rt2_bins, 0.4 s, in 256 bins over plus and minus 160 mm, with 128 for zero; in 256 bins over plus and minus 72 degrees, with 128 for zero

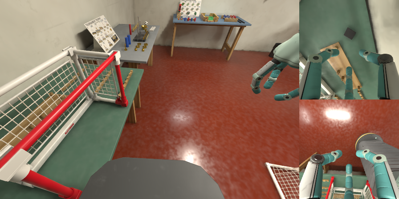R 404 -328 324, 0 -1 -100, -85 52 0, 41, tips 0 -29 147, 25 15 147, -25 14 146. L 285 786 157, 0 0 -100, -2 100 0, 58, tips 0 37 147, 32 -18 147, -32 -18 147. Base. Head 3 44. Camera 106 6 556, 72 4 -70, 5 -100 0

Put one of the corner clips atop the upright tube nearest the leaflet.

0 128 128 128 128 128 128 181 128 128 128 128 128 128 128 128 128 127 128 126 128 128 128 151 128 128 128 128 128 128 128 128 128 128 128 128 128 128
